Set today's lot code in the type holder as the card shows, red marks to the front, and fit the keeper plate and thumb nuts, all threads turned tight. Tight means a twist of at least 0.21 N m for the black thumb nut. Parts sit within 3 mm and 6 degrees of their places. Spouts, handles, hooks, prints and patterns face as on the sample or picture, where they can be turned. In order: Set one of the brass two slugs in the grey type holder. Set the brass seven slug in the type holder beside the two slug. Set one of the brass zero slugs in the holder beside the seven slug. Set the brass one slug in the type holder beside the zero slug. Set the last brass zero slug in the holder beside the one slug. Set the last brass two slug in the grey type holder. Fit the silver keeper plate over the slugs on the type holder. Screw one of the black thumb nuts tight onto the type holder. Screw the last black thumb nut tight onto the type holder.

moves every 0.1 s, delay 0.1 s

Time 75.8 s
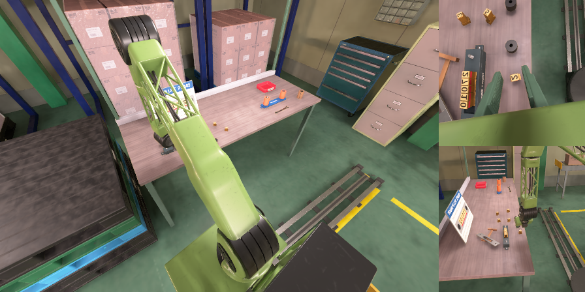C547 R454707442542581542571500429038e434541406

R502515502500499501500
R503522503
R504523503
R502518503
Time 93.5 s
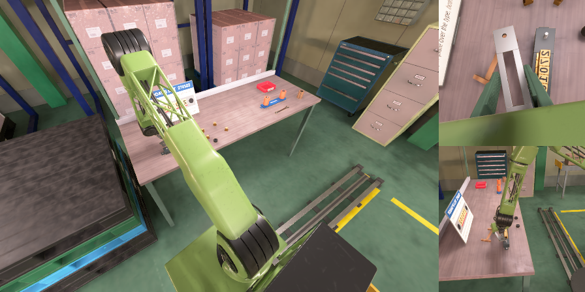C547 R423707469539579548576501435045e425549405

R518495481499516496500
R515497484498515497500
R512499487498512498500
R508502492499507498500
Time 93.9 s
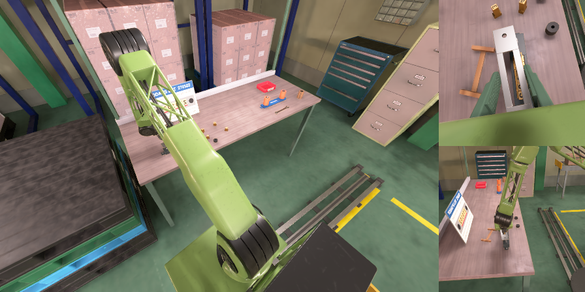C547 R431705461553577535559496419045e424549405

R504503496
R501503499500501500500
hold
hold
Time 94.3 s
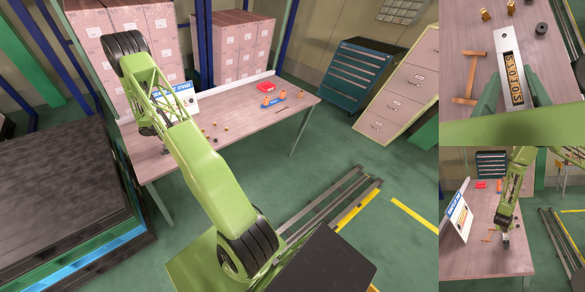C547 R433706459556577531553494416045e424551405

hold
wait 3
R500501500
R500502500500500499500
R500504500
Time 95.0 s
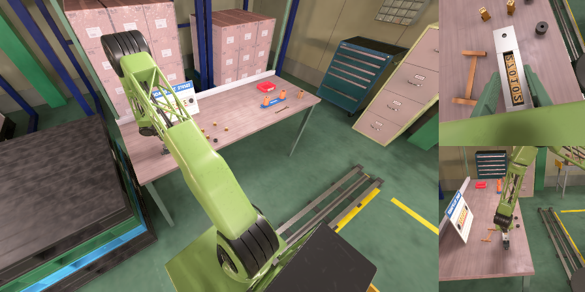C547 R433707459556577531553495416045e424551406

R500504500
R500505500
R500506500
R499506499
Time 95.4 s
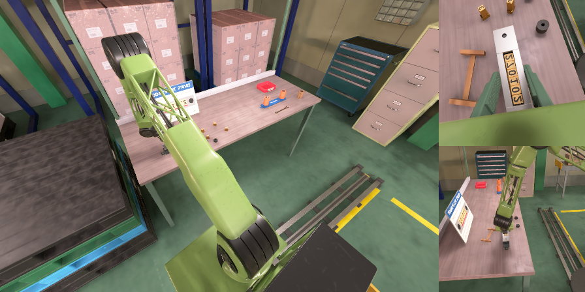C547 R433709459557576531553494416045e423553406

R500505499
R500502500
R500501501
hold
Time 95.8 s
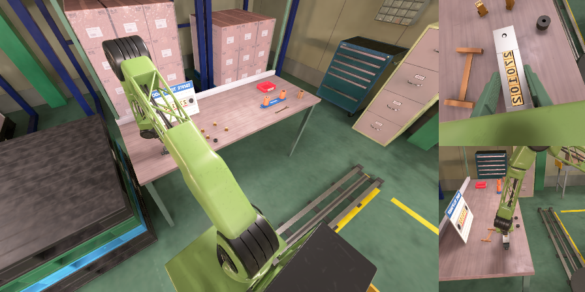C547 R433711459557576531553494416045e423555407

hold
hold
R500501499
R500503499
R500504500
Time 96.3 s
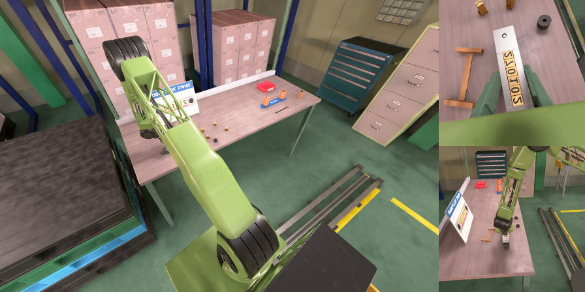C547 R433712459557576531553494416045e422555407

R500503500
hold
hold
hold
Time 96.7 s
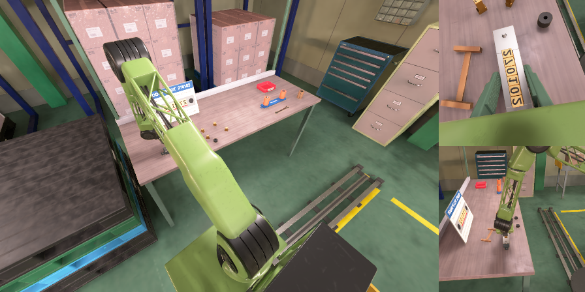C547 R433713459557576531553494416045e422556408

R500500500500500500513
hold
hold
hold
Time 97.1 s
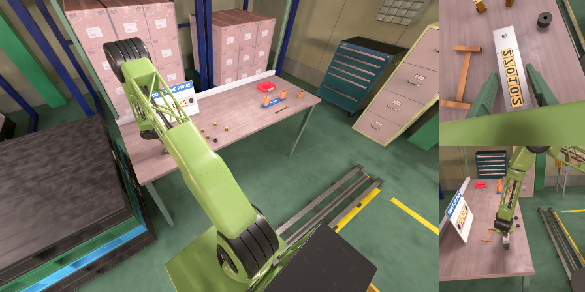C547 R433713459557576531553494416058e422556408

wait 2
R500495500
R500489500500500500487
R502484501498501501500
R505483501496502503500
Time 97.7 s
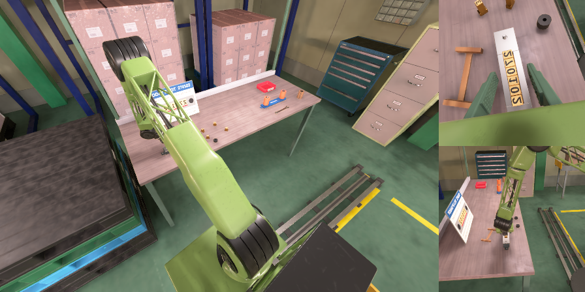C547 R433711459557576531553494416057e423555407

R510489502493504506500
R513495502491506509500
R516499503490506512500
R516501503490506513500
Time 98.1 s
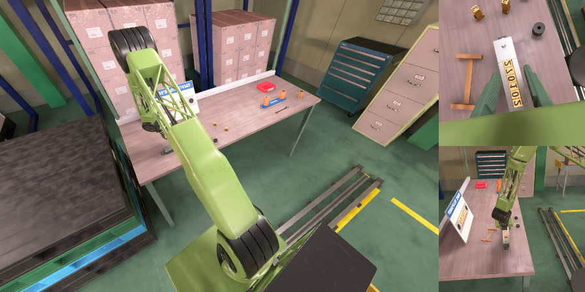C547 R437706459552583520549490413045e431548409

R517500503491506513500
R517501504492505514500
R518501504494505515500
R519501504495506515500
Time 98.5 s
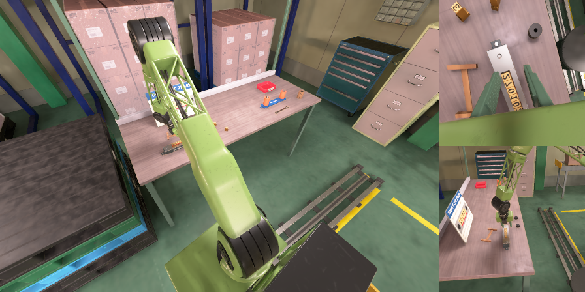C547 R445706461533594504544488411045e450542416

R519501504497506515500
R519500505499505515500
R516499504500504512500
R511500503500502507500
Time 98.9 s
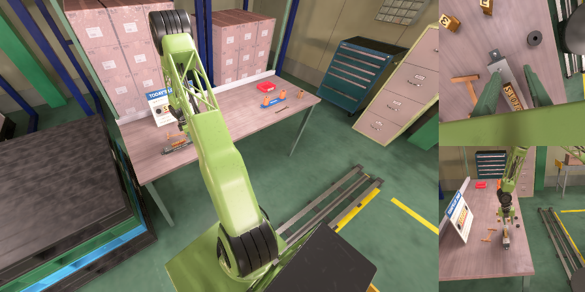C547 R452707463514599499539493408045e462539420

R505500501500501503500
hold
R500500500
hold
